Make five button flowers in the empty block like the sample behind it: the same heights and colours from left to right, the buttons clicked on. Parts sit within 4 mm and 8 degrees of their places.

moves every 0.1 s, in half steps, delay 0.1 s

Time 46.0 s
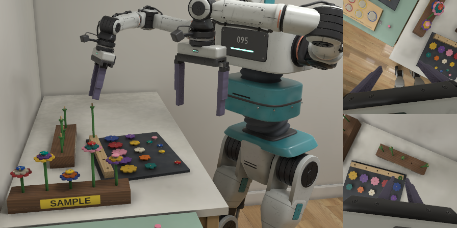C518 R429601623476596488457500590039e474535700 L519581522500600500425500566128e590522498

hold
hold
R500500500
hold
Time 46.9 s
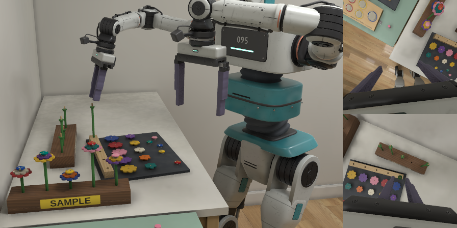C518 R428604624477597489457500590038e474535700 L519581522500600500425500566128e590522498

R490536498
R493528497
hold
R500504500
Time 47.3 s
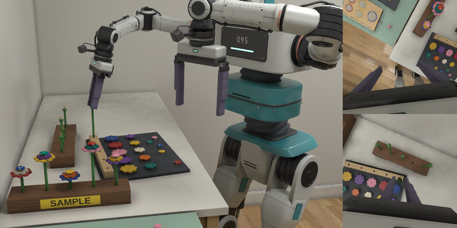C518 R426611623477597489457500590032e473536698 L519581522500600500425500566128e590522498

hold
R500500500500500500478
hold
hold
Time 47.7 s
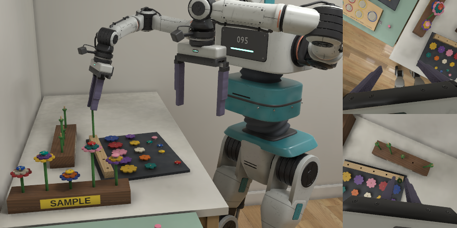C518 R426612623477597489457500590032e473536698 L519581523500600500425500566128e590522498

hold
hold
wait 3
R500486500
R500470500
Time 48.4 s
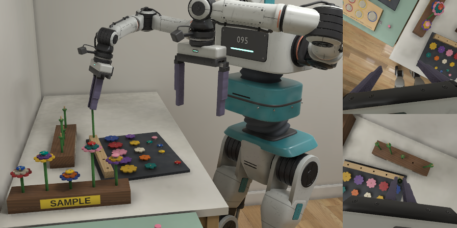C518 R426612623477597489457500590017e473536698 L519581522500600500425500566128e590522498

R500452500
R493442501
R472438505
R447444507
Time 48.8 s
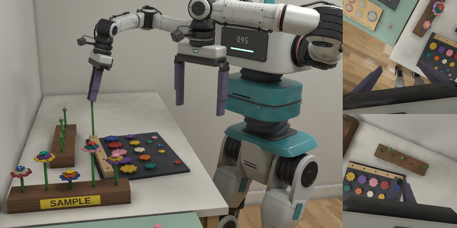C518 R426602623477597489457500590017e473535699 L519581522500600500425500566128e590522498

R423466509e489480471
R409488512e487484466
R410500514
R419508514
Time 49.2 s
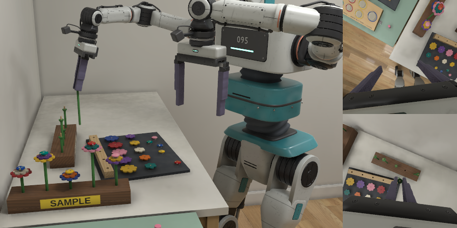C518 R410594625478597489457501590017e471531692 L519581522500600500425500566128e590522498

R444516508
R472522505
R490516502
hold
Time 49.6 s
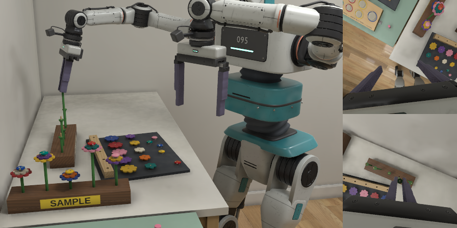C518 R398597627477597489457500590017e468532686 L519581522500600500425500566128e590522498

R500502500
hold
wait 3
R500508500
R502516501
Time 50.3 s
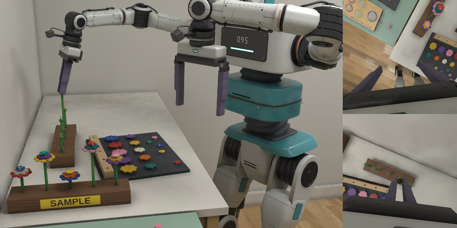C518 R398598627477597489457500590017e468532686 L519581522500600500425500566128e590522498

R502520501
R500518500
R500512500
hold
